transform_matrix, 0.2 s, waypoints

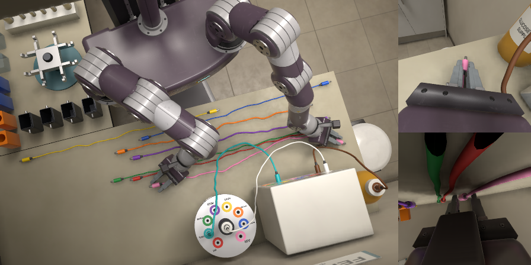R 371 -206 19, 24 -79 -56, 96 29 -1, 31. L 495 462 18, 55 62 -55, 75 -66 1, 14. Base. Camera 438 -78 1343, -13 6 -99, 41 91 0
right matrix: -0.177 0.956 0.235 0.371 0.534 0.294 -0.792 -0.206 -0.826 -0.015 -0.563 0.019; gripper: 0.031
left matrix: 0.363 0.749 0.555 0.495 0.418 -0.663 0.621 0.462 0.833 0.006 -0.554 0.018; gripper: 0.014
base: 0.000 0.000 0.000

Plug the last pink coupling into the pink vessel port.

right matrix: -0.181 0.956 0.233 0.371 0.536 0.294 -0.791 -0.205 -0.825 -0.018 -0.565 0.022; gripper: 0.000
left matrix: 0.368 0.745 0.557 0.494 0.422 -0.667 0.614 0.461 0.829 0.009 -0.560 0.019; gripper: 0.000
base: 0.000 0.000 -0.001
